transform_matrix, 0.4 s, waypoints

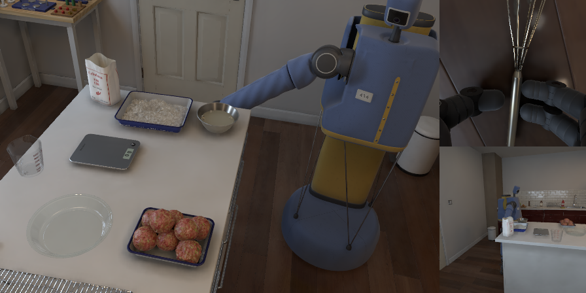R 119 -685 2, -1 0 -100, 24 97 0, 18, tips 0 -21 158, 15 19 160, -15 20 160. Base. Camera 1735 -180 1890, -75 -23 -62, -34 94 6
matrix: -0.972 0.236 -0.013 0.119 0.236 0.972 0.001 -0.685 0.013 -0.002 -1.000 0.002; gripper: 0.018; thumb: 0.000 -0.021 0.158; index: 0.015 0.019 0.160; middle: -0.015 0.020 0.160
base: 0.000 0.000 0.000

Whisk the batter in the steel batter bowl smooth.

matrix: -0.971 0.237 -0.015 0.119 0.237 0.972 0.001 -0.685 0.015 -0.003 -1.000 -0.001; gripper: 0.008; thumb: 0.000 -0.017 0.158; index: 0.015 0.011 0.160; middle: -0.015 0.015 0.160
